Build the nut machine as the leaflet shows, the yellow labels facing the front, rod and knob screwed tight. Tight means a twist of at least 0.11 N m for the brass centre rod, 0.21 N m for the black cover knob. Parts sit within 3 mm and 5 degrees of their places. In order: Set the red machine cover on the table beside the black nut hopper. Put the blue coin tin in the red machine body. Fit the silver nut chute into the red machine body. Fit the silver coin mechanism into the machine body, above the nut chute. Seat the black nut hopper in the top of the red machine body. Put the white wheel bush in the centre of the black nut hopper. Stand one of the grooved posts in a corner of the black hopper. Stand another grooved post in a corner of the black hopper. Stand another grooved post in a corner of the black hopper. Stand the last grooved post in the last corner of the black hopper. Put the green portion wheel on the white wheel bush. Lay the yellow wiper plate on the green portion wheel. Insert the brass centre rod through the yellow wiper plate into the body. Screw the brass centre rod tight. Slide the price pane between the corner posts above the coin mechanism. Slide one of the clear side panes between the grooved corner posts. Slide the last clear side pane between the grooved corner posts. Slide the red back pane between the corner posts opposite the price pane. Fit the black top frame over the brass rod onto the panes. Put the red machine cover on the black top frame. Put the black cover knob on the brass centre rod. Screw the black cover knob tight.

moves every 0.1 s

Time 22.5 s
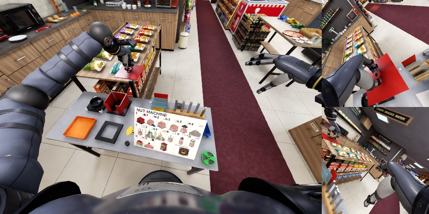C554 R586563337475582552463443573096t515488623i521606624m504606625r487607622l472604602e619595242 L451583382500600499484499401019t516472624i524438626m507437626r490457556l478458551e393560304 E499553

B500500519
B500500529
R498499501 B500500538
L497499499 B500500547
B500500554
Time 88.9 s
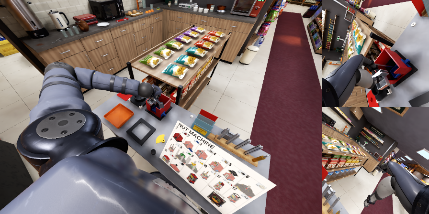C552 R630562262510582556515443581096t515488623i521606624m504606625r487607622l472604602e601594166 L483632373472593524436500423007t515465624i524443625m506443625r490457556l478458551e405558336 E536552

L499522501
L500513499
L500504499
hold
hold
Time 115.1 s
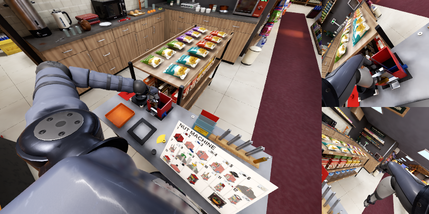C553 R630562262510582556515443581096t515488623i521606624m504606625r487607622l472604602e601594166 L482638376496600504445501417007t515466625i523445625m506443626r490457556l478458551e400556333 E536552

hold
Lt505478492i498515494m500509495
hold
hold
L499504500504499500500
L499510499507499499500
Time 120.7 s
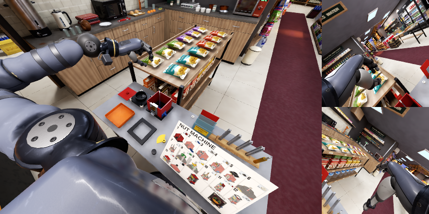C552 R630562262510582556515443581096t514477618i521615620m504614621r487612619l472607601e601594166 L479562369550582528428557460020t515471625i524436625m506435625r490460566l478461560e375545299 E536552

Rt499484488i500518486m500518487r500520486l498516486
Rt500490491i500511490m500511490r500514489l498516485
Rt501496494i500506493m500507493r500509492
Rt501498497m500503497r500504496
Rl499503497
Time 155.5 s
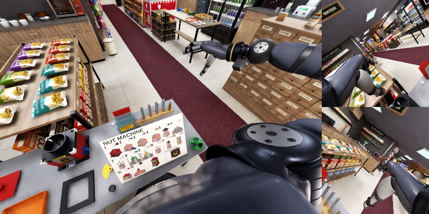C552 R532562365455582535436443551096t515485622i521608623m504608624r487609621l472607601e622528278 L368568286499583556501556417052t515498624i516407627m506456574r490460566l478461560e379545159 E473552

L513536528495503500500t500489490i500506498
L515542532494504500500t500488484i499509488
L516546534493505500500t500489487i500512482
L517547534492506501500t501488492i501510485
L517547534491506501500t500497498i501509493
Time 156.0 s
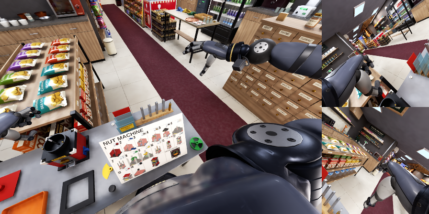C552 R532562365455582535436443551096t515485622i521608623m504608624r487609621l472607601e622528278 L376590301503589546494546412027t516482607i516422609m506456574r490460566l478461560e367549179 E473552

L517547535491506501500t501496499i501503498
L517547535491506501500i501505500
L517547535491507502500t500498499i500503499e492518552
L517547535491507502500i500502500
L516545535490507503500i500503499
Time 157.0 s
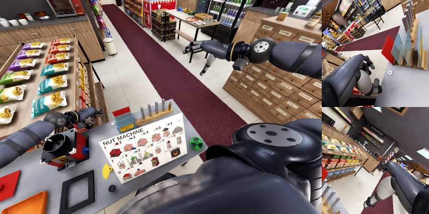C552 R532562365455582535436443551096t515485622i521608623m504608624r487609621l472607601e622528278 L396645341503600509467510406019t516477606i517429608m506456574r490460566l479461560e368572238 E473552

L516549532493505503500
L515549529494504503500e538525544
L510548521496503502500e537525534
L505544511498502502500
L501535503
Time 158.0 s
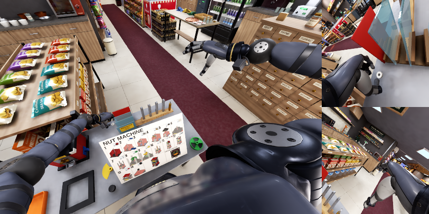C553 R532562365455582535436443551096t515485622i521608623m504608624r487609621l472607601e622528278 L402676352500600500461500408020t516477606i517429608m506456574r490460566l479461560e392591260 E473552

hold
L500500500
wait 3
L500499501
hold
hold
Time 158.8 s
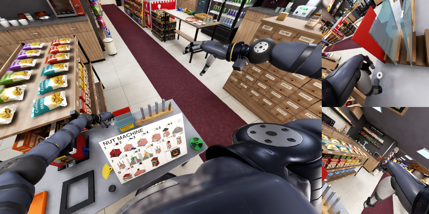C553 R532562365455582535436443551096t515485622i521608623m504608624r487609621l472607601e622528278 L402676352500600500461500408020t516477606i517429608m506456574r490460566l479461560e392591261 E473552

hold
L500507498
L501513497
L502514498
L501511499
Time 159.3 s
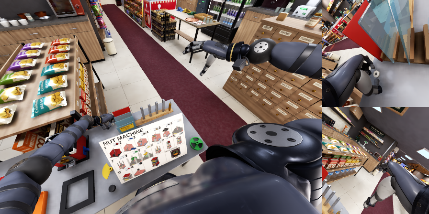C552 R532562365455582535436443551096t515485622i521608623m504608624r487609621l472607601e622528278 L402681351500600500461500408020t516477606i517429608m506456574r490460566l479461560e395594261 E473552

L500508500
L499507499
hold
Li499500501
hold
Lt501500500
L500502499t501496500i500503501
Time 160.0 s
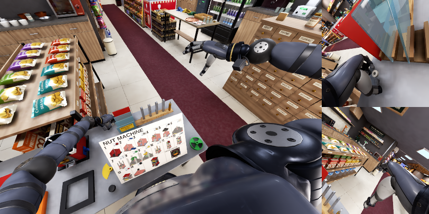C552 R532562365455582535436443551096t515485622i521608623m504608624r487609621l472607601e622528278 L402682351500600500461500408019t516478606i517430607m506456574r490460566l479461560e397595262 E473552

Lt501495500i500504501
Li500505500
Lt500497500i500505500
Li501504500
Lt500498500i500504501
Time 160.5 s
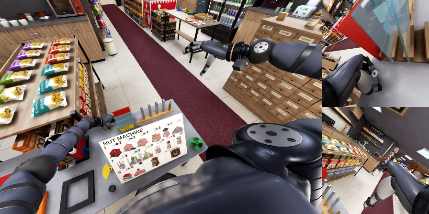C552 R532562365455582535436443551096t515485622i521608623m504608624r487609621l472607601e622528278 L402682351500600500461500408011t517472606i518435607m506456574r490460566l479461560e397595262 E473552

Lt500498500i500504501
Lt500497500i500504501
Lt500501500i500501500
L499500499t500498499i500502499m500500499r500500499l500500499
L499491499t501496498i501504498m500500497r500500497l500500497
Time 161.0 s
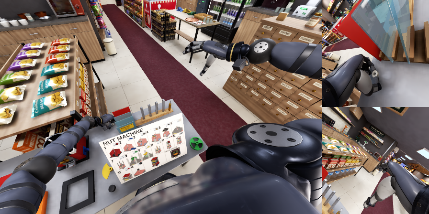C552 R532562365455582535436443551096t515485622i521608623m504608624r487609621l472607601e622528278 L402682351500600500461500408009t517471606i518438607m506457574r490460566l479461559e397595262 E473552

L499478499500501500500t501494498i501505498l501500497
L495466494500503500500t501494498i501507498m500500497r500500497e471478489
L489459488500506500500m500500497r500500497l501499497e467474484
L480457479500510500500m500500497e465475476
R500500499 L474458472499513499500m500500497r500500497l500500498
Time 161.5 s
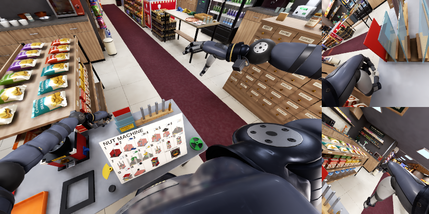C553 R532562365455582535436443551096t515485622i521608623m504608624r487609621l472607601e622528278 L397665346499600500453500412007t518470607i518438608m506456569r490460561l479460555e381584254 E473552

L469459467499514499500m500500497r500499497l500500498
L467460466500515499500
R500500500 L467461465500515499500i501507497m500500497r500499497l500499498
L468461466500516499500
L468461466499516500500e485480477
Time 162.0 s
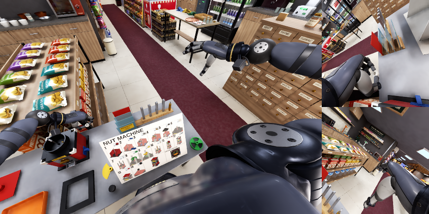C552 R532562365455582535436443551096t515485622i521608623m504608624r487609621l472607601e622528278 L380643328500600501431500428007t518469607i518438608m506456565r490459557l479459552e369575237 E473552

L467461466499516500500m500499498r500499499l500499499e487479480
L467461466500516499500e490482481
L467462466500515499500e492482482
L467463465499514499500t500494497r499498499
L468468466499513499500
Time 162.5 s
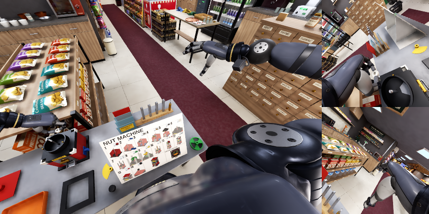C552 R532562365455582535436443551096t515485622i521608623m504608624r487609621l472607601e622528278 L363622309500600501413500450007t518469607i518438608m506455563r490458556l478458551e363565226 E473552

L475491474499509500500
L484515484499506500500
L492524492
L498521498
L500512500500501500500
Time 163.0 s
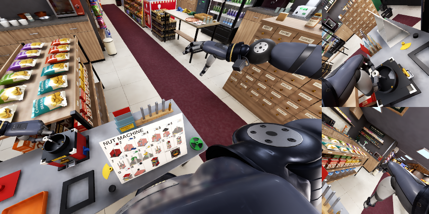C553 R532562365455582535436443551096t515485622i521608623m504608624r487609621l472607601e622528278 L355627301500600500409500459007t518469607i518438608m506455563r490457556l478458551e363566224 E473552

L500504500
hold
hold
L499499501
L499499502
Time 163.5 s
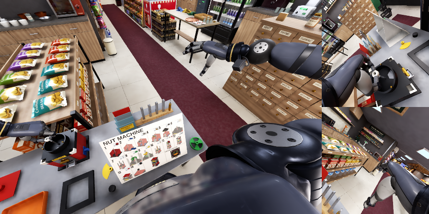C552 R532562365455582535436443551096t515485622i521608623m504608624r487609621l472607601e622528278 L355628301500600500408500460007t518469607i518438608m506455563r490457556l478458551e363567225 E473552

L499501502
L500504501
L500505500
L500505500
L500504500
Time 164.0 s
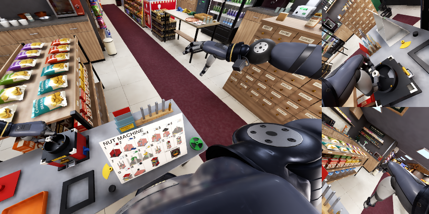C552 R532562365455582535436443551096t515485622i521608623m504608624r487609621l472607601e622528278 L355630302500600500408500460007t518469607i518438608m506455563r490457556l478458551e364568226 E473552

L500503500
hold
hold
hold
L500501500
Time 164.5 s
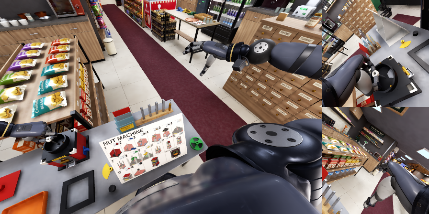C552 R532562365455582535436443551096t515485622i521608623m504608624r487609621l472607601e622528278 L355630302500600500408500460007t518469607i518438608m506455563r490457556l478458551e364568226 E473552

L500503500
hold
hold
hold
L500518500
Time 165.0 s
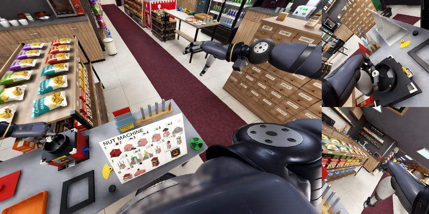C552 R532562365455582535436443551096t515485622i521608623m504608624r487609621l472607601e622528278 L355631302500600500408500460007t518469607i518438608m506455563r490457556l478458551e364568227 E473552

L500534500e505512508
L501527501500500499500e504508508
L500509500
hold
hold
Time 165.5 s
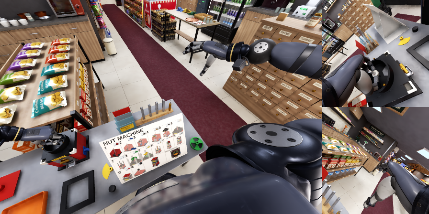C553 R532562365455582535436443551096t515485622i521608623m504608624r487609621l472607601e622528278 L355641301501600500408501460007t518469607i518438608m506455563r490457556l478458551e366571229 E473552

L501499501
Lt500496498i501505497
L500499500t500499499i500502499
Lt500501500i500499500
L501499501t500503500i500498500
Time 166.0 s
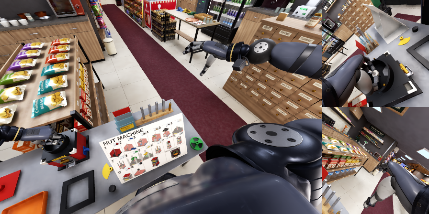C552 R532562365455582535436443551096t515485622i521608623m504608624r487609621l472607601e622528278 L355641301501600500408501460008t518470607i518438608m506455563r490457556l478458551e365571229 E473552

Lt500504501i500497500
L500500500t499504500i499496500
Lt499508499i499490500m500501505r500502504l500501504
Lt498510499m500502507r500501503l500501503
Lt498511500m500502507r500502506l501502506
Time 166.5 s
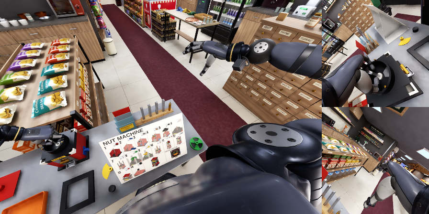C552 R532562365455582535436443551096t515485622i521608623m504608624r487609621l472607601e621528278 L355640302501600500408501460015t517474605i517432607m506457567r490458559l478459554e365571229 E473552

Lt498512500i499493500m500500506l501501503
L497503499t499511500i499494500m500499504r500500504l500500503
L497502499m500499503r500500502l500500502
L498500499t500501500i500501500r500501503l501501503
L498498499t500496499i500505499m500500499r500501502l501501501
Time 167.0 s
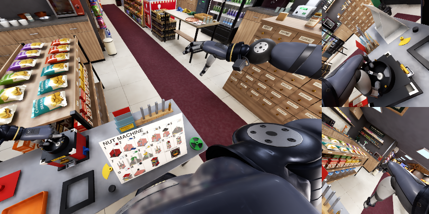C552 R532562365455582535436443551096t515485622i521608623m504608624r487609621l472607601e621528278 L355640302501600500408501460029t516485607i516424607m506457574r490459564l478461559e365571229 E473552

L499496499t501493499i501507499m500500497r500500498l501499498
Lt501493499i501506499m500500497l501500497
Lt501494499i501504499m500500497r500500497l501500497
Lt500501500i499496501m500500503r500500502l500500502
L501500501r500501503
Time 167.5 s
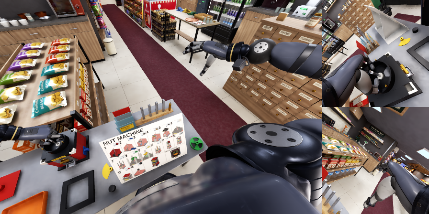C552 R532562365455582535436443551096t515485622i521608623m504608624r487609621l472607601e622528278 L355638301501600500408501460018t517477606i517431606m506457571r490460562l479461557e365571228 E473552

L500498501r500500502
L500489500r500500502l500500501
L500477499
L500467499
L500461500
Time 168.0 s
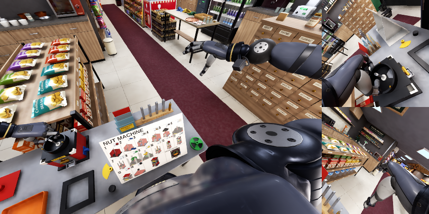C552 R532562365455582535436443551096t515485622i521608623m504608624r487609621l472607601e622528278 L355630302501600500408501460023t516480606i517427607m506457574r490460566l478461559e364567226 E473552

L500466500
L500476500
L500488499
hold
L500500500500500500500
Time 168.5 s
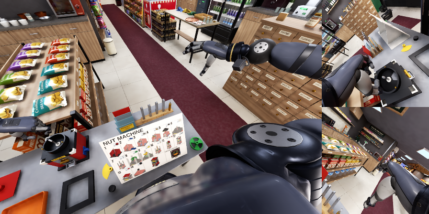C552 R532562365455582535436443551096t515485622i521608623m504608624r487609621l472607601e622528278 L355618301501600500409501460023t516480606i517427607m506457574r490460566l478461559e363563224 E473552

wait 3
Lt500501501i500499502
Lt501505509i499492511
Lt502515516i498480516
Lt498524516i499474513
Lt497524508
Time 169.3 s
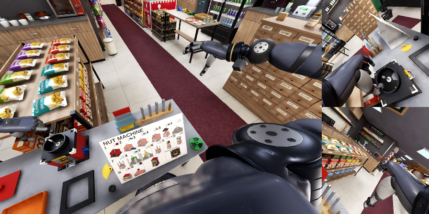C552 R532562365455582535436443551096t515485622i521608623m504608624r487609621l472607601e622528278 L355619301501600500409501460049t518495623i514405624m506457574r490460566l478461559e363563225 E473552

Lt500518501
Lt500508498i501496499
hold
Lt499501500i500497499
Lt499501500
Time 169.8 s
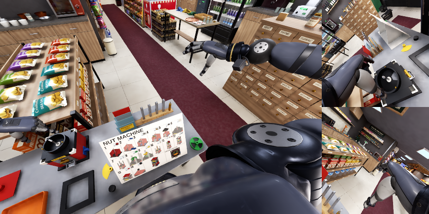C552 R532562365455582535436443551096t515485622i521608623m504608624r487609621l472607601e622528278 L355619301501600500409501460071t516512623i515395624m506457574r490460566l478461559e363563225 E473552

hold
hold
L509500505t500498501i500507502
L520500511t500489502i500516502e500498503
L531500516t500489501i500516501e500497505
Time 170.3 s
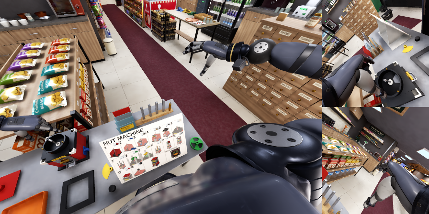C552 R532562365455582535436443551096t515485622i521608623m504608624r487609621l472607601e622528278 L359619304501600500408501460064t515509624i515402626m506457574r490460566l478461559e363563225 E473552

L538499521t500487501i500511500
L545499525500499500500t500490500i500510500
L550500527t500489500i500512500
L552500527t500490500i500511500
L551500527500499500500t500490500i500511500e507502523
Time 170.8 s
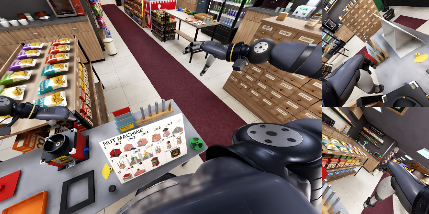C552 R532562365455582535436443551096t515485622i521608623m504608624r487609621l472607601e622528278 L384619317501600500409501459035t515490625i515423626m506457574r490460566l478461559e365565233 E473552

L551500528t500491500i500505500e509501526
L552500528t500491500i500504500e511502528
L552500527501499500500t500502500i500503500e513503530
L551499528t500498499i500507499m500500499r500500499l501500499e515502531
L551500528t500497500i500501500m500500501r501500500l501500500e519503534
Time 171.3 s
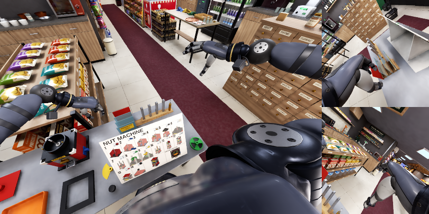C552 R532562365455582535436443551096t515485622i521608623m504608624r487609621l472607601e622528278 L412619333500600500409500458024t515483625i515431626m506457574r490460566l479461559e371566249 E473552

L551500527500499500500t500495499i500502499m500500501r501500500e522503535
L551500527t500492499i500505499m500500499r500500499l500500499e524500534
L551500528t500498500i500498500m500499500r499500500l500500501e527498534
L551500528501499500500m500500501l500500501
L551502527m500500501
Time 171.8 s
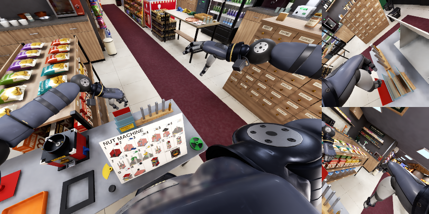C553 R532562365455582535436443551096t515485622i521608623m504608624r487609621l472607601e622528278 L440619348500600500410500456018t515477624i516431625m506456574r490460566l479461560e386566269 E473552

L551505527
L548510525
L533521518500499500500
L517530509e521512509
L505529503
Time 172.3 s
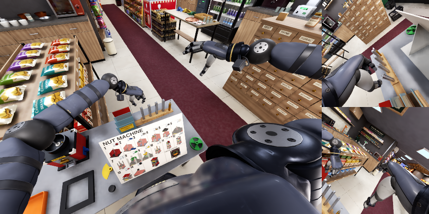C553 R532563365455582535436443551096t515485622i521608623m504608624r487609621l472607601e621528278 L461628359500600499411500455019t515477624i516430625m506456575r490460566l479461560e404571281 E473552

R498499499 L500522500
L499512500501500500500
hold
hold
hold
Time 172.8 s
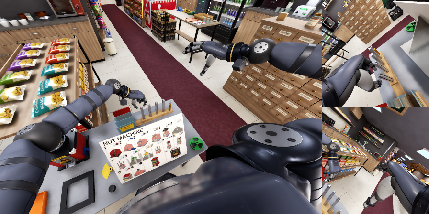C553 R532562365455582535436443551096t515485622i521608623m504608624r487609621l472607601e622528278 L461634360500600500410500456019t515477624i516430625m506456575r490460566l479461560e406574281 E473552

hold
hold
L500507500
L501515501
L502516501
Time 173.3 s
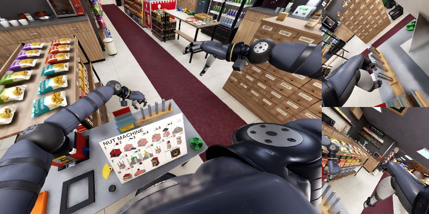C552 R532562365455582535436443551096t515485622i521608623m504608624r487609621l472607601e622528278 L461637360500600500410500455019t515477624i516430625m506456575r490460566l479461560e407576281 E473552

L502512501
L500508500
L499505499
hold
hold
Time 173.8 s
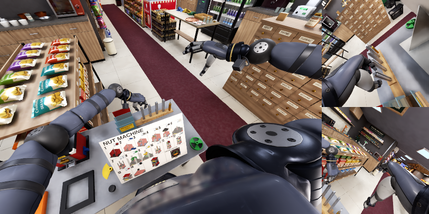C552 R532562365455582535436443551096t515485622i521608623m504608624r487609621l472607601e622528278 L462641360500600500410500456019t515477624i516430625m506456575r490460566l479461560e409578281 E473552

L500500500
hold
Lt500495500i499503500
Lt500494500i499504500
Li500505500
Lt500495500i500505500
Lt500496500i500505500
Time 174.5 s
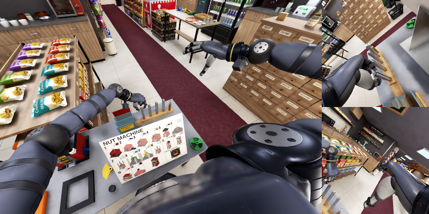C552 R532562365455582535436443551096t515485622i521608623m504608624r487609621l472607601e622528278 L462641360500600500410500456010t515471624i515435625m506457574r490460566l479461560e409578281 E473552

Lt500496500i500505500
Lt500496500i501505500
Lt500496500i501505500
Lt500495499i501505499
Lt502483494i503517494m500500497r500500498l500500498
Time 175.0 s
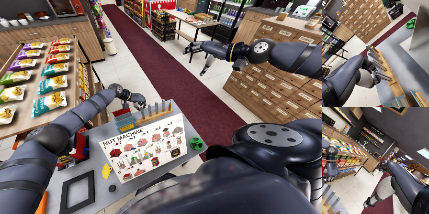C552 R532562365455582535436443551096t515485622i521608623m504608624r487609621l472607601e622528278 L462641360500600500410500456004t515467625i516439626m506457574r490460566l479461560e409578281 E473552

Lt503472488i505527487r500500497
Lt503469485i505530484m500500497l501500497
Lt504469486i506531484m500500497r500500497
Lm500500497r500500497l501499498
Lm500500497l500500498
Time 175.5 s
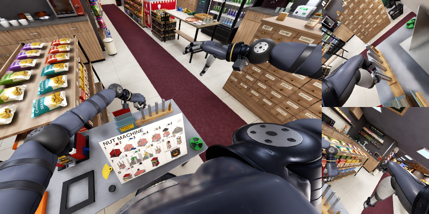C553 R532562365455582535436443551096t515485622i521608623m504608624r487609621l472607601e622528278 L462641360500600500410500456001t515465624i516441625m506456570r490460562l479460556e409578281 E473552

Lt504469485i506530485m500500497r500500497l500500498
hold
L500498500m500500497r500499497l500499498
L500488500
L500477500m500500497r500499498l500499498
L499467500e490480503
